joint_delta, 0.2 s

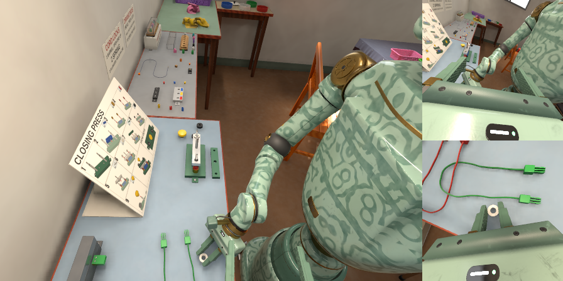R joints 29 5 -63 92 23 -78 -120, 445 81 30, 55 32 -77, 49 -87 -1, 24. L joints 18 37 0 115 154 -107 163, 358 172 314, -14 -97 -18, -99 12 10, 110. Torso joints 376. Base. Camera 503 326 738, -10 -71 -70, -99 4 10

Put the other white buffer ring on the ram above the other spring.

R484531542593537411521495 L500500500499500500499500 B500500500
